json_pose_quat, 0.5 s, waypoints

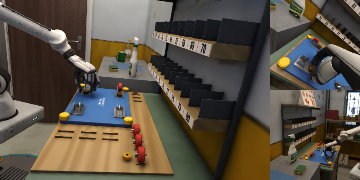R 411 241 62, 4 1 -100, 94 33 4, 37, tips 21 36 177, 34 95 178, 9 95 178, -14 57 94, -30 56 84. Base. Camera 888 -692 423, -20 93 -31, 96 24 12
{"arm": {"position": [0.411, 0.241, 0.062], "rotation": [0.014, 0.581, 0.814, 0.016], "gripper": 0.037, "thumb": [0.021, 0.036, 0.177], "index": [0.034, 0.095, 0.178], "middle": [0.009, 0.095, 0.178], "ring": [-0.014, 0.057, 0.094], "little": [-0.030, 0.056, 0.084]}, "base": [0.000, 0.000, 0.000]}

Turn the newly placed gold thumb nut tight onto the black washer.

{"arm": {"position": [0.416, 0.251, 0.061], "rotation": [0.012, 0.581, 0.814, 0.015], "gripper": 0.036, "thumb": [0.022, 0.038, 0.177], "index": [0.033, 0.095, 0.177], "ring": [-0.015, 0.057, 0.093], "little": [-0.030, 0.056, 0.083]}}
